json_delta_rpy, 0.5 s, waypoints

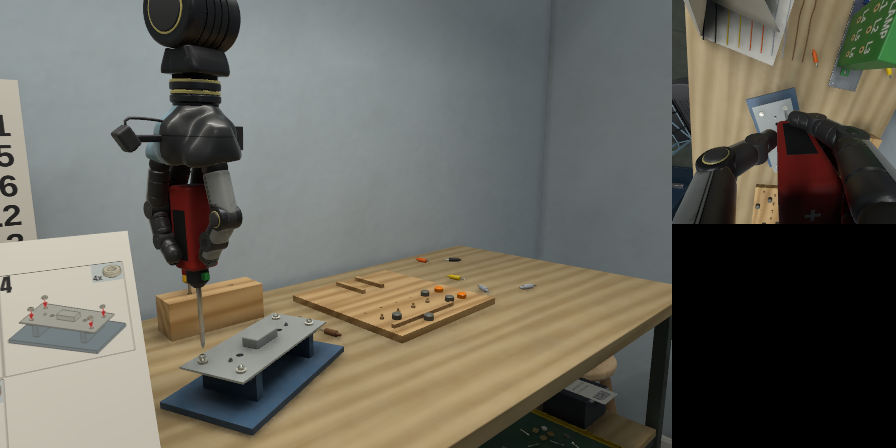R 718 67 220, 6 -2 -100, 96 -29 6, 36, tips 0 -19 174, 30 13 176, 0 40 179, -30 12 175. Camera 296 537 349, 43 -89 -17, -90 -43 -2

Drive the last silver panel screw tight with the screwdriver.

{"arm": {"position": {"x": 0.6, "y": 0.8, "z": -3.2}, "rotation": {"roll": 0.0, "pitch": -0.1, "yaw": 0.0}, "grip": 0.13, "thumb": {"thumb_x": 0.0, "thumb_y": 16.1, "thumb_z": -7.0}, "index": {"index_x": 0.0, "index_y": -2.9, "index_z": -0.6}, "middle": {"middle_x": 0.0, "middle_y": -21.0, "middle_z": -3.4}, "ring": {"ring_x": 0.0, "ring_y": -4.0, "ring_z": -1.7}}}
